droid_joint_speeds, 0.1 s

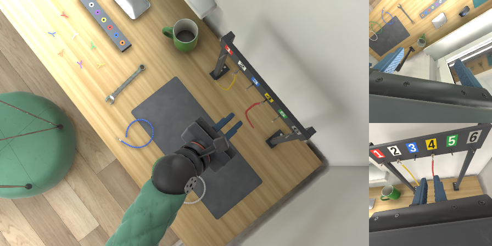R joints 91 29 -95 93 -118 30 31, 939 96 339, 57 64 -52, 76 -65 4, 15. L joints -15 129 26 106 127 -85 29, 663 441 590, 0 0 -100, 0 100 0, 110. Torso joints 738. Camera 836 -13 1200, -1 11 -99, 99 11 0

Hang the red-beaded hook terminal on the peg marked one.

[-0.16, -0.19, 0.09, -0.26, -0.28, 0.01, 0.27, 0.86, 0.01, 0.00, -0.01, 0.01, 0.00, 0.00, 0.00, 0.00, 0.002]
